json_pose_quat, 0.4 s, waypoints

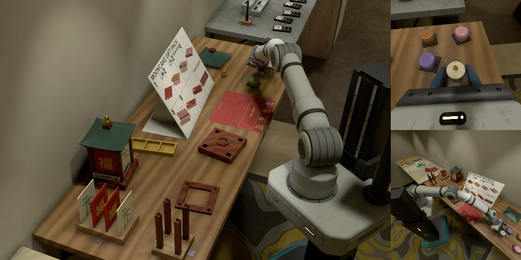R -388 -741 26, -62 -40 -67, -55 83 2, 48. Base. Camera 1015 733 1242, -44 -65 -62, -83 56 1
{"arm": {"position": [-0.388, -0.741, 0.026], "rotation": [0.391, 0.268, -0.873, 0.109], "gripper": 0.048}, "base": [0.000, 0.000, 0.000]}

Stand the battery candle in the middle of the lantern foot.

{"arm": {"rotation": [0.387, 0.268, -0.875, 0.111], "gripper": 0.036}}
